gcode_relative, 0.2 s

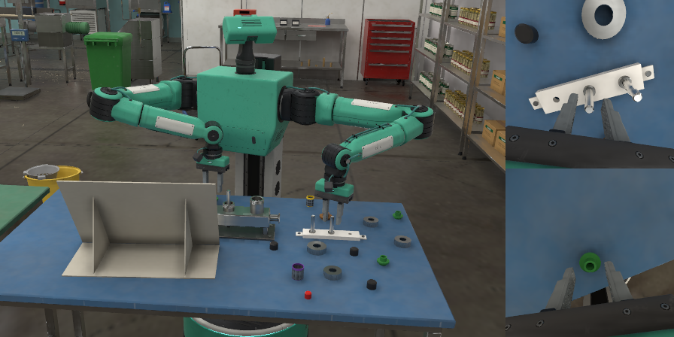R 311 -17 894, 0 0 -100, 0 -100 0, 42. L 413 445 901, 0 0 -100, -17 -98 0, 34. Base. Camera 1953 747 1634, -88 -33 -34, -36 93 2

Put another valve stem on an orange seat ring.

T2 G91 G1 X0.1 Y-0.4 Z-1.3
